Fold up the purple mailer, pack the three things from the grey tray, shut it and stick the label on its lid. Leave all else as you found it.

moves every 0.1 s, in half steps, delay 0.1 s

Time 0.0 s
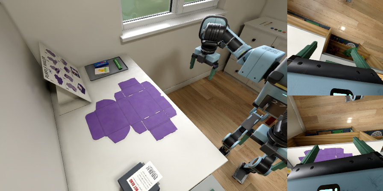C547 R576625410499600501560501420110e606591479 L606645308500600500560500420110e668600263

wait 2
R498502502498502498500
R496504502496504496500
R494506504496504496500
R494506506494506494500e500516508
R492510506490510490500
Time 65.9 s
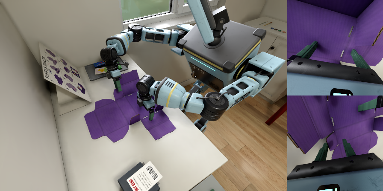C547 R461658416516594469544465417047e485609501 L502675384499600500549501413109e571623349

R537520430490500492500
R533540437492500492500e499514470
R526556451494500494500
R518544459
R515538469
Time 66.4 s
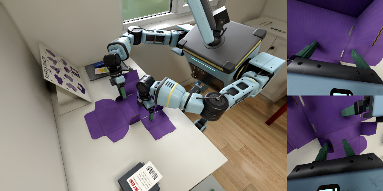C547 R469663401520591464542459419046e485612492 L502675384500600501549501413109e571623349

R507538482
R502536492
R500526496
hold
R498502500502500500500
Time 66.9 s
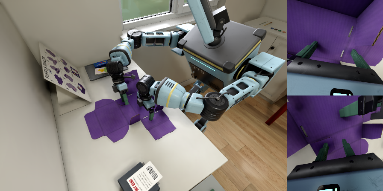C547 R471669398519591463542458420045e485615490 L502675384500600500549501413109e571623349

R494482506506500502500
R481454525516500509500
R468432541529500515500e509440486
R456438550537500519500e513438477
R450452550537500519500e513450471
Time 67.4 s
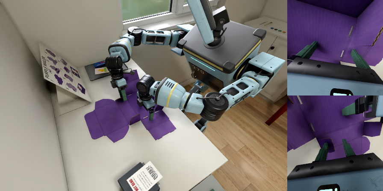C547 R468661403514596474545470416046e486608489 L502675384500600500549501413109e571623349

R460472538529500515500
R473484523518500509500
R486494511510500506500
R494498502
R498500498500500500500
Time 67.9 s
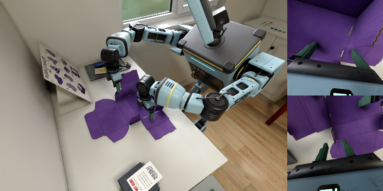C547 R459653412502600495547495412046e488600484 L502675384500600500549501413109e571623349

hold
R496502498500500500460
R482504493502500502460
R467506485504500504461
R463518481504500504500
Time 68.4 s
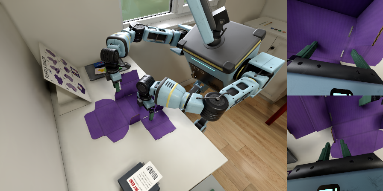C547 R457653411501600496547496412017e488601480 L502675384500600500549501413109e571623349

R467530483504498504500
R486538493502498504500
R506536504498500506500
R521518513494502510500e492490548
R529496519491500514500e495472562
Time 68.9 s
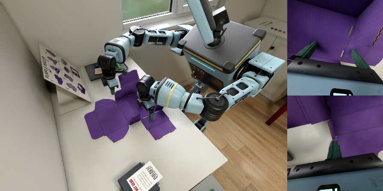C547 R453660408498600498547500412000e488604478 L502675384500600501549501413109e571623349

R541486522491500518500e497472570
R549484526489500522500e499476574
R549488526487500525500e501482570
R551498528487500523500e503488564
R553510530487498521500e504492558
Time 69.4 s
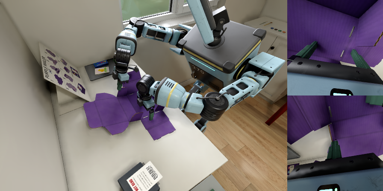C547 R464655414474596486547500412000e488597499 L502675385500600501548501412110e571623350

R551524528489500520500e504496548
R545536526491500518500
R537542523493500516500
R525546517492500512500
R512542511494500508500
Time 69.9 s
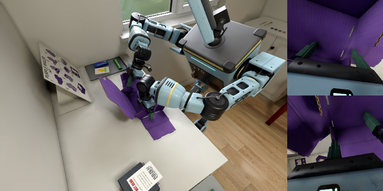C547 R477656421454585475547500412000e489596509 L502675385499600500548501412110e571623350

R500536504
hold
hold
hold
R492526500
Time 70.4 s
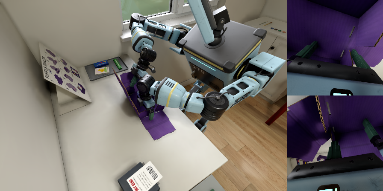C547 R479658422452584473548500412000e489597509 L502675385499600500548501412110e571623350

R496528502
R498528502
R498526502
hold
hold
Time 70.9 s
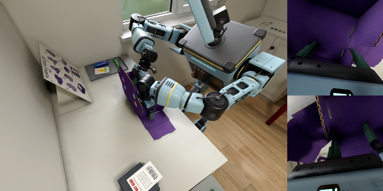C547 R481660423452584474548500412000e488598509 L502675385499600500549501413110e571623350

hold
R490514496 L502498500
R494516496 L506474500500504498500
L506432502
L510400502
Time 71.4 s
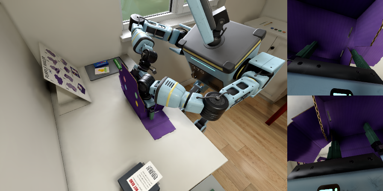C547 R481660423452584474547500412000e488598509 L502671385500600500548500412110e571619349

L510400504
L510418502500492500500
L510448498500470498500
L510476494500448498500
L510494492500434498500
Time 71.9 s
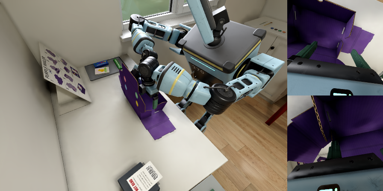C547 R481660423452583473547499412000e488598509 L505650385500600500556500417110e572610349

L512498492500428500500
R496512502 L512500492500426500500
L512502492500424500500
L512502492500424498500
L512500494500424498500
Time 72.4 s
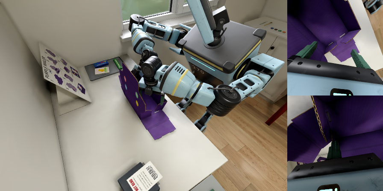C547 R481661423452584473548499412000e488598509 L509649383501600500595499469110e575609346

L510500492500424500500
L510502492500426500500
L510506494500438498500
L508514496500454498500
L504530498500474500500
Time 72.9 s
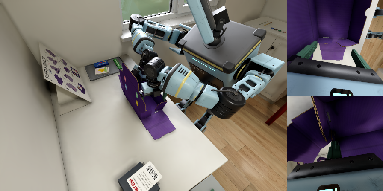C547 R481661423452583473548499412000e488598509 L512649381502600501594498535110e577609343

L500544498500490500500
L500544500
L498534500
L498520500
hold
